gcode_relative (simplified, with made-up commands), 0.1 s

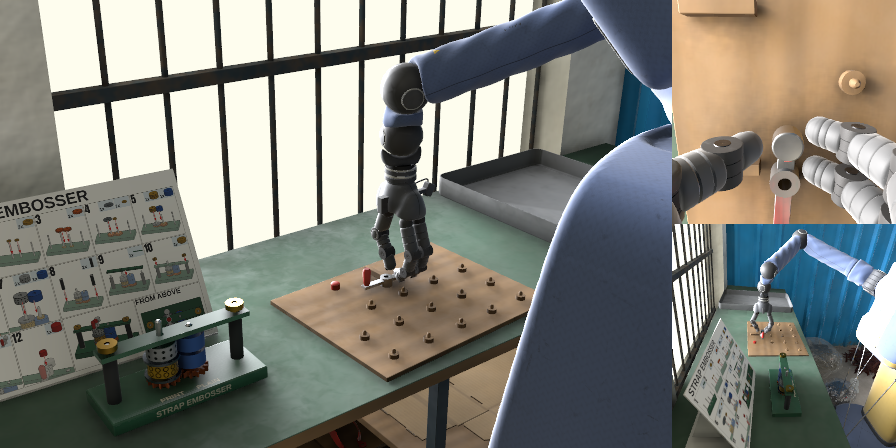R 733 -292 861, -1 0 -100, -100 10 1, 29, tips 0 -27 177, 15 25 178, -15 25 178. Camera -291 751 1581, 70 -60 -40, -65 -76 0

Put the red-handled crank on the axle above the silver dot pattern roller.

G91 G1 X-0.2 Y0.6 Z-3.6 A0.0 B0.0 C0.0 S29.2
